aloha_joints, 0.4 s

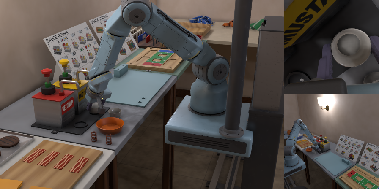R joints -48 47 -32 120 -40 2 97, 537 130 28, 41 -23 -88, -50 -87 0, 54. Torso joints 513. Base. Camera -178 1432 688, 32 -87 -38, -94 -34 -1
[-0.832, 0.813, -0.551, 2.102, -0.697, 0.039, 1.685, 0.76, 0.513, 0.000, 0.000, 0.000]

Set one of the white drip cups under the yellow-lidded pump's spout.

[-0.833, 0.817, -0.552, 2.101, -0.696, 0.036, 1.687, 0.96, 0.513, 0.000, 0.000, 0.000]
